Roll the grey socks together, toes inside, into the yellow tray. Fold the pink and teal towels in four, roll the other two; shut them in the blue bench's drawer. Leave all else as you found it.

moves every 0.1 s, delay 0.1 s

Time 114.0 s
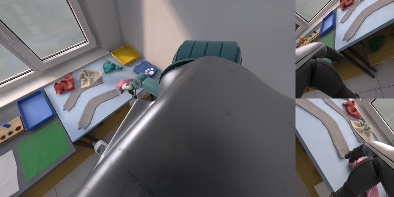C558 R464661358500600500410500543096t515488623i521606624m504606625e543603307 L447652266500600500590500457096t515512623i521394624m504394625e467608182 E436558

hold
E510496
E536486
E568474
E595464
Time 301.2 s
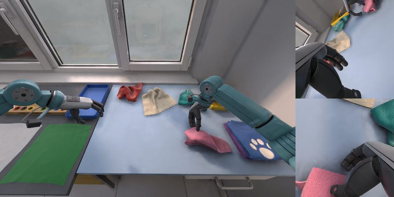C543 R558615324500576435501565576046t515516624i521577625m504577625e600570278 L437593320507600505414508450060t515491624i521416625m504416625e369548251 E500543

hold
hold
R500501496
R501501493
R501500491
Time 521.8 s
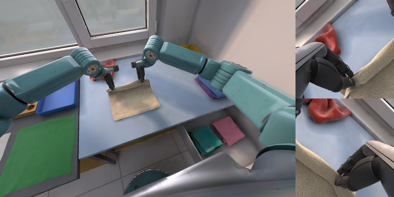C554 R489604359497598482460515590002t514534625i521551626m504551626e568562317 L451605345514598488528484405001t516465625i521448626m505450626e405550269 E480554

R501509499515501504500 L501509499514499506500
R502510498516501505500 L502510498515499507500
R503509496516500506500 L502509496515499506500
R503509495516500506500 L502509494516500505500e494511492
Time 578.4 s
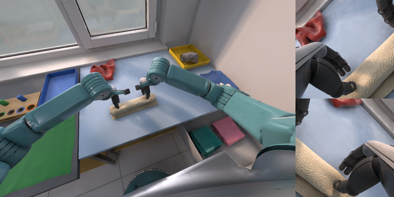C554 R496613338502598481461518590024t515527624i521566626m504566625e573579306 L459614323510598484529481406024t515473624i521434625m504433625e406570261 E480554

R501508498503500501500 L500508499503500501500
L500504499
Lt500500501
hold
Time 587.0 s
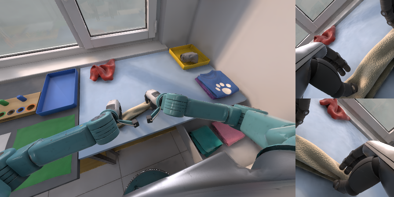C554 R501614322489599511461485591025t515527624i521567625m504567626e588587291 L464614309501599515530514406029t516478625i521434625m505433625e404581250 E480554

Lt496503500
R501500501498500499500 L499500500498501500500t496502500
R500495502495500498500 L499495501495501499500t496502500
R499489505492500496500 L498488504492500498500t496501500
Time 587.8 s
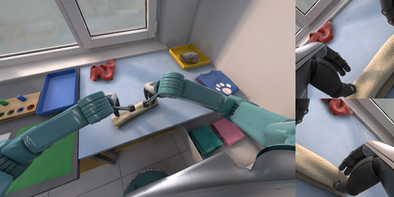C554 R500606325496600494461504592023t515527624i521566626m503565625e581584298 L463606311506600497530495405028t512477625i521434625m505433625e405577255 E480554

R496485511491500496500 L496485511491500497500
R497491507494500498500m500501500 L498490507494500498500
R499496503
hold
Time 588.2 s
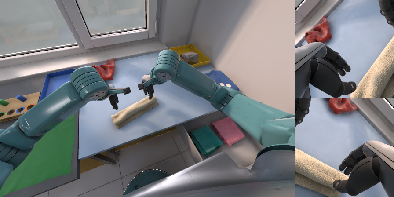C554 R499600328501598482461517591024t515527624i521566626m504566625e574580305 L462600315510598485529482406025t515473624i521434625m505433625e407572260 E480554

L499500500
hold
hold
hold
R499501500500499500500t500495500i500506499m500505500 L501502499500498500500t500506500i500493500m500494500
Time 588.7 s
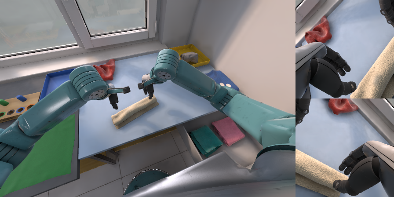C554 R499600329501598482461517591024t515527624i521566626m504566625e573580305 L462600315509598485529483406025t515473624i521434625m505433625e407571260 E480554

R499503500501497500500t500489500i500512499m500511500 L501503497501497500500t500512500i500488500m500488500
R499505500501496500500t500484500i500516500m500516500e505498500 L502505495502496500500t500516500i500484500m500484500
R498506501502495501500t500484500i500516500m500516500 L502506494502495501500t500515500i500485500m500485500
R498506501502494501500 L503506494501494501500
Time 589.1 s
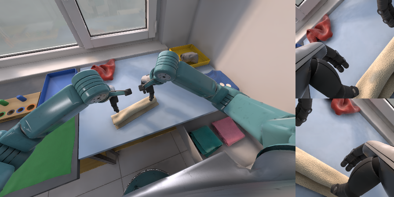C554 R499601329502599483457516589050t515515624i521580625m504580625e574580305 L463601313510599487533484407051t515486624i521420626m504419625e407573260 E480554

R499507501502494501500t500494500 L503506494501494501500
R498507501502494501500 L503507494502494501500
R498507501501493501500 L503507494502494500500
R498507501501493501500 L503507494502493500500
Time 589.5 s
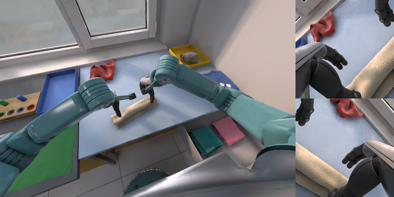C554 R498604329502599486449513585065t515506624i521587625m504587625e577580304 L464604311510599490542487410065t515493624i521413626m504413625e409575259 E480554

R498507501502494501500 L503507494502494501500
R499510500501496501500 L502510495501495501500
R499514500501497501500 L501514496
R499517501 L501518498500498500500
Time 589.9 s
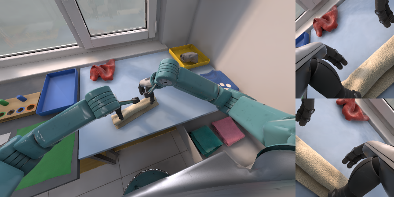C554 R497608330501599488442511581066t515506624i521587625m504587625e579581303 L465608309510599493549489414065t515493624i521413626m504413625e410578258 E480554

R500518500 L500518499
R500515500 L500515500
R500511500 L500511500
R500505500 L500506500
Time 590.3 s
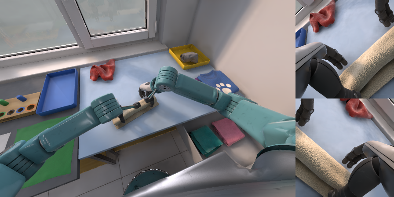C554 R497614330501599488442510581066t515506624i521587625m504587625e580583300 L465615308510599493550489414065t515493624i521413626m504413625e411581255 E480554

hold
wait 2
Rt500507500i500494500m500494500 Lt500493500i500505500m500506500
Rt500512500i500488500m500489500 L500500500501500501500t500487500i500510500m500511500
Rt500513500i500487500m500488500 Lt500487500i500511500m500512500
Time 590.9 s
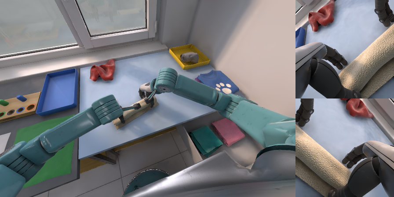C554 R497615330501599489442510581063t515508624i521586625m504586625e580583299 L465616308510599493550489414063t515492624i521414626m504414625e411582254 E480554

R500500500501500501500t500511500i500488500m500488500 Lt500489500i500512500m500512500
Rt500510500i500488500m500488500 Lt500491500i500513500m500512500
R500501499t500509500i500489500m500488500 L500500500501500500500t500491500i500513500m500512500
R500501499501500500500t500510500i500495500m500495500 Lt500491500i500507500m500505500
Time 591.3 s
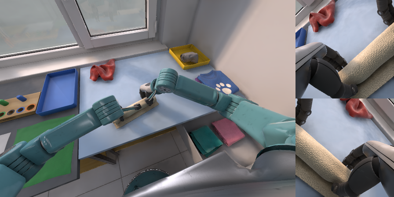C554 R497615330500599489442509581033t515522625i521570625m504570625e581584299 L465616308509599494550490414033t515478624i521429626m504429625e411582254 E480554

Rt500504500i500495500m500495500 L500500499501500501500t500497500i500505500m500505500
Rt500505500 Lt500496500e499497502
R501500500500500501500t500503499i500498499m500498499 Lt500499499i500503499m500501499
R501500500501500501500t501508498i500495499m500497499 L500501500t501493498i500506498m500502499
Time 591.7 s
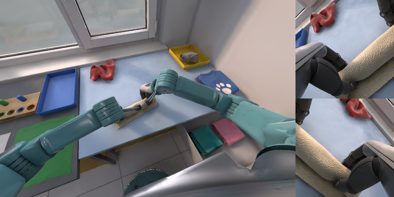C554 R497615330500600490442508581019t515528625i521563626m504563626e581584299 L465616308508600496550492414020t515472625i521437626m505437625e410581255 E480554

Rt501512497i500492498m500495499 L500501500501500500500t501490498i500508498m500503499
Lt501489497i500507498m500504499
L500500500501500501500
R500501500501500501500t500507498 Li499506498
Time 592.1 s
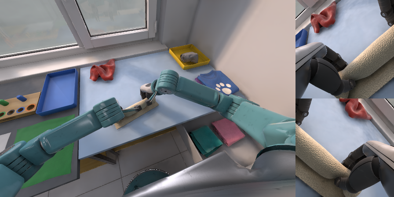C554 R497615330499600491441507581011t516533624i521559625m504560625e581584298 L465616308508600497550493414013t516468624i521441625m505439625e410581255 E480554

Rt500505498i500497499
Rt500503499i500498499 L500500499
Rt500502500i500499500m500499500 L500500499501500500500
Rt500502500
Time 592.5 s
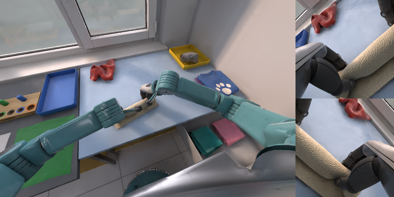C554 R497616330498600492441505581012t516533624i521559625m504559625e582584298 L465616308507600497550494414013t516467623i521441625m504439625e410581255 E480554

Rt500502500
hold
Rt499502500
Ri500499500
R500500500502501501500t500501500 L500500502501501501500
R500500502503503502500 L499500504502502501500
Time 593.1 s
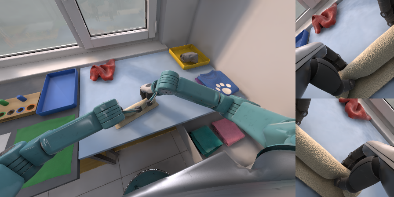C554 R497616330498600492441505581013t515532625i522560625m504560626e582584298 L465616308507600498550495414012t516467623i521441625m504439625e410581254 E480554

R500500504505506503500 L497499508503504502500
R499499506508509505500 L495499511505506503500t500492498
R499499506510509506500 L494500513507507503500
R499500504511508506500 L494500513507508503500
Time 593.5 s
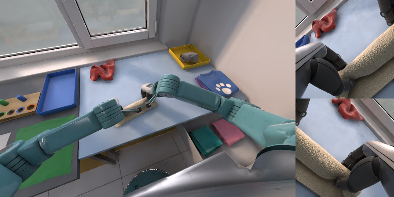C554 R497615331495600498447499584014t516531625i522560626m504560626e583586296 L464615311505600501547499411012t516467623i521441625m504439625e409580255 E480554

R500500503512507506500 L495499512508508503500
R500500501513506506500 L495499511511507504500
R500500500513505506500 L496499509514505505500
R500500499513503506500 L497500507515505505500e493500494
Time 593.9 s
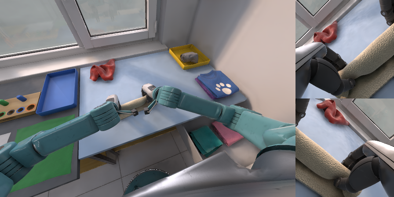C554 R496615333486597518459478588014t515531625i522560626m504560625e584590290 L461615317500599515535514407012t516467623i521441625m504439625e405579253 E480554

R501500498514502506500e510505485 L498500504516504505500e494501493
R502500496514501506500 L499500501516503506500e496504492
R502500495514501506500 L501501497516501506500t500494498
R502501495514500506500 L502501495517500505500i500506498
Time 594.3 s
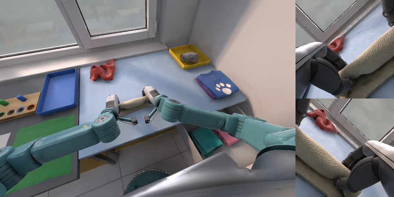C554 R497614333478590537464457583014t515531625i522560626m504560625e588592283 L460615320493593537528537411012t516466623i521441625m504439625e403580250 E480554

R502501495515500506500 L502500493517500505500
R503501494515500506500 L502500493517500505500
R503501493514500506500 L503501493517500505500t500493498e504508494
R503501493514500506500 L503501492517500505500e505507495
